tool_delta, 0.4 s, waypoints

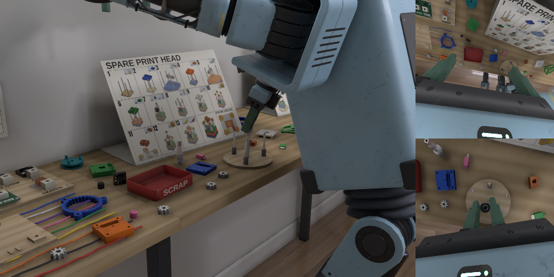R 106 331 1151, -37 92 14, 36 0 93, 21. L -192 20 1100, 0 100 0, 66 0 75, 110. Base. Camera 429, 0 30 95, 100 0 0

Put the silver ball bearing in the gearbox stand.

R495499505500500500480 L500500500 B500500500
